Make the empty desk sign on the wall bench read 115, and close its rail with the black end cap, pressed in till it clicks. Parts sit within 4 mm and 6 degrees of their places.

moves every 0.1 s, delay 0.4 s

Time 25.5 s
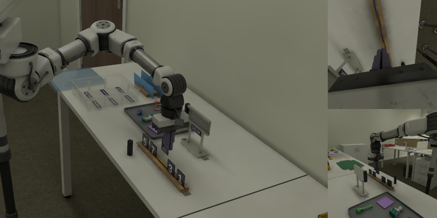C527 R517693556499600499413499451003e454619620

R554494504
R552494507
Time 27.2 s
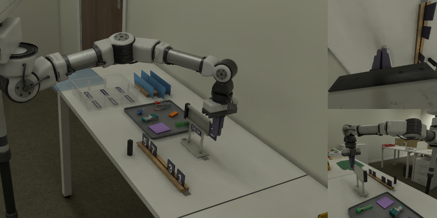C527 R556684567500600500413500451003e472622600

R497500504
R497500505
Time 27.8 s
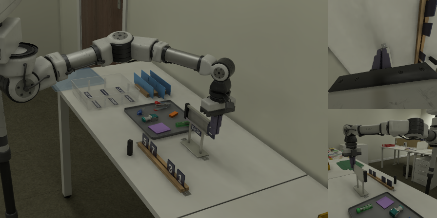C527 R554684569500600499413500451003e470622602

R496500506
R497500505
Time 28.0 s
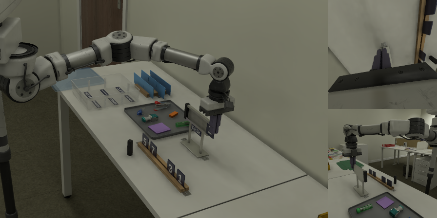C527 R554684570500600499413500451003e469622603

R497499505
R498500503500499500523
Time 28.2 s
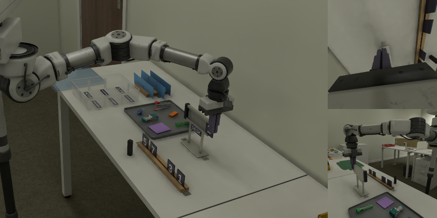C527 R553684571500600499413500451003e469622604

hold
hold
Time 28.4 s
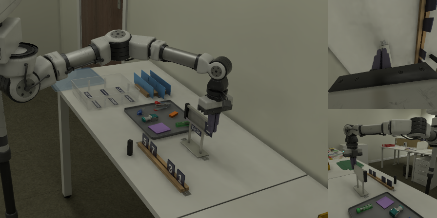C527 R553684573500600499413500451003e468622605

hold
hold
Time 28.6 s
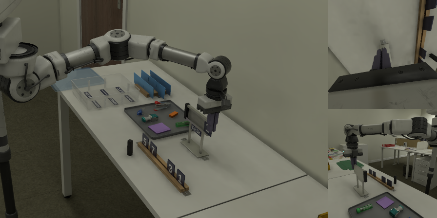C527 R552684573500600499413500451003e468622605

hold
hold
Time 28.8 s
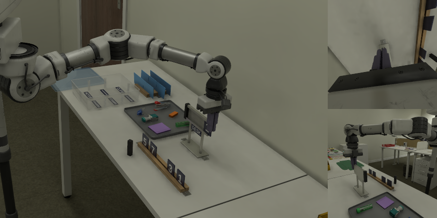C527 R552684573500600499413500450003e467622606

hold
hold
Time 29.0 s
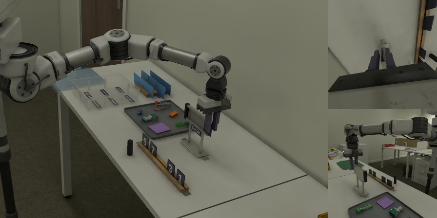C527 R552684573500600499413500450026e467622606

hold
hold
R503499495
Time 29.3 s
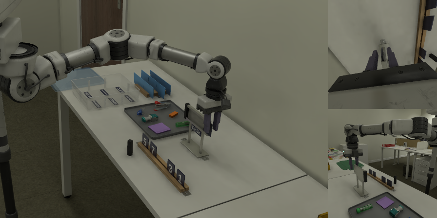C527 R552684573500600499413500450026e467622606

R505498488
R501498478
R492499471
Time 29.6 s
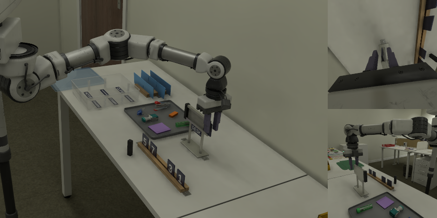C527 R552684573500600499413500450026e467622606

R478502466
R467506464
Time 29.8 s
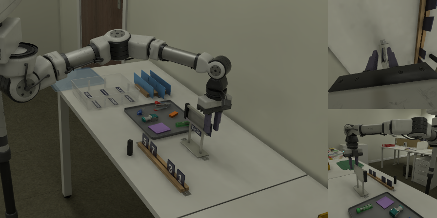C527 R553684571500600499413500450026e469622604

R466511461
R470515457
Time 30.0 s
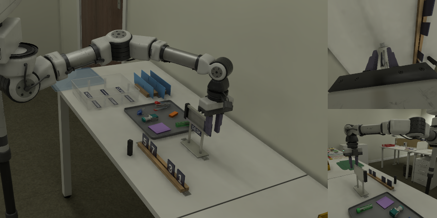C527 R552684566500600499413500450026e469621603

R476518454
R479519454
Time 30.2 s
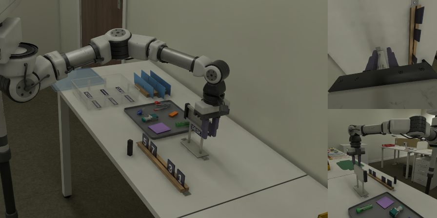C527 R545685559500600500413500450026e467620605

R483518457
R485516463
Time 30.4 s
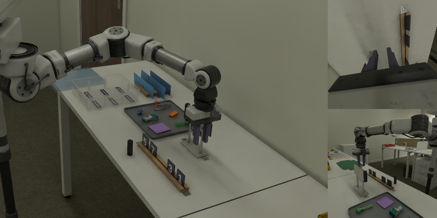C527 R540687553501600500413500450026e467619606

R489512473
R493508482500501500500
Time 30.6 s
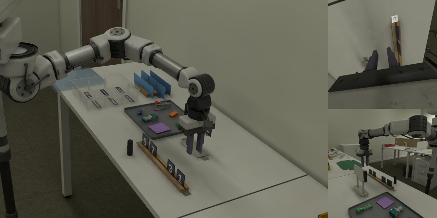C527 R535690543500600500413500450026e468620605

R497504492
hold
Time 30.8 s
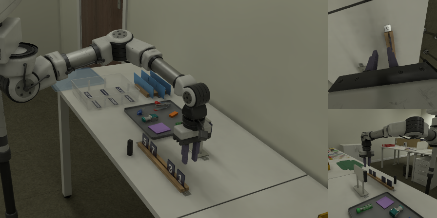C527 R531695533500600500413500450026e471621600

hold
hold
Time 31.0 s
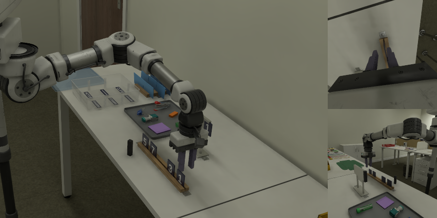C527 R529696530500600500413500450026e472622599

R500505500
R500511499500500500497
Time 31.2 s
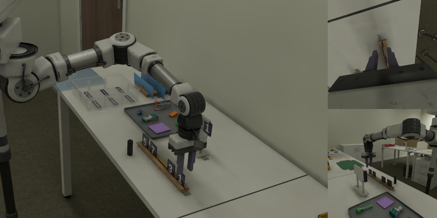C527 R529697529500600500413500451026e473622598

R500519499
R500523500
R499522500
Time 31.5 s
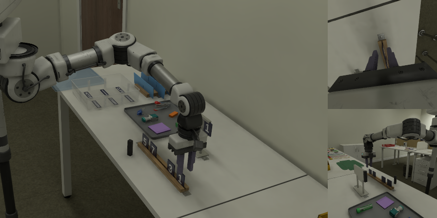C527 R529697529500600500413500451026e473622598

R500516500
R500508500
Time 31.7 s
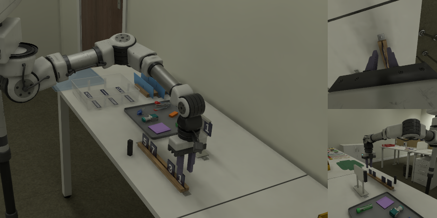C527 R528699529500600500413500451026e473623598

hold
hold
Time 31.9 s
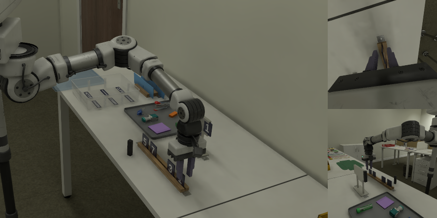C527 R528704528500600500413500451023e473626598

R500500500500500500477
hold
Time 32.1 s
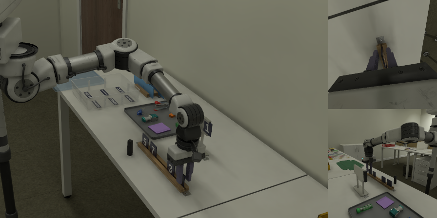C527 R528708528500600500413500451023e474628598

hold
hold
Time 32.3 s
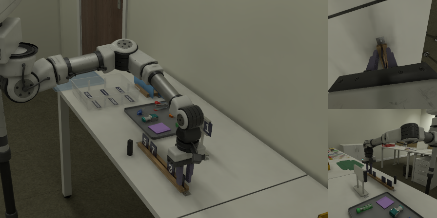C527 R528708529500600500413500451023e474628598

hold
hold
hold
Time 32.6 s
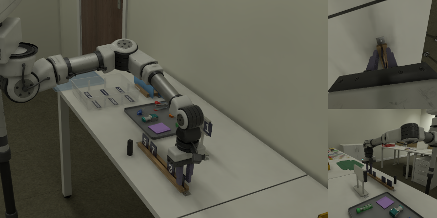C527 R528708529500600500413500451023e474628598

hold
R500494500
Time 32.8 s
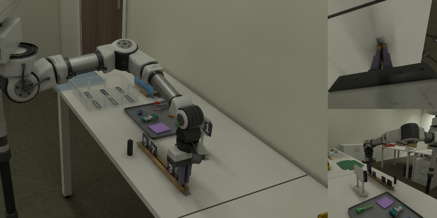C527 R528708529500600500413500451003e474628598

R500486500
R500475500
R502468502
R509462509
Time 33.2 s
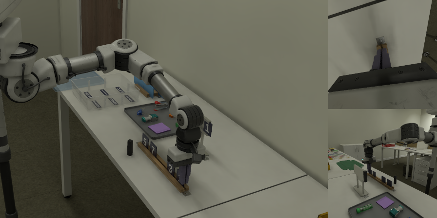C527 R528708529500600500413500451003e474627598

R518462516
R529472525
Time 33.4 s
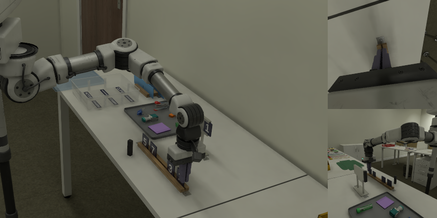C527 R528704529500600500413500451003e473625598

R536484531
R539492535
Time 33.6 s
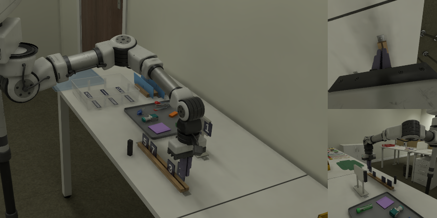C527 R529697529500600500413500451003e472622598

R539493535
R539494535
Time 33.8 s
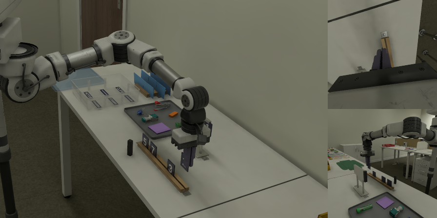C527 R533690533500600500413500451003e472619598

R537495535
R526497535
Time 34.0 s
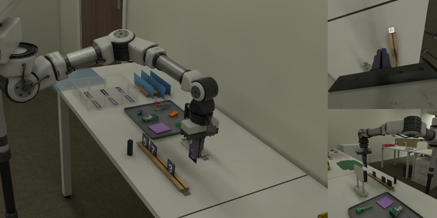C527 R539688538500600500413500451003e472620598

R514497534
R502498527
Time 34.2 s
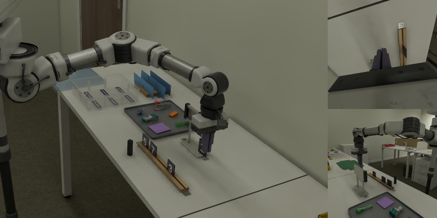C527 R548686545500600499413499451003e473621596

R496499518
R496500508
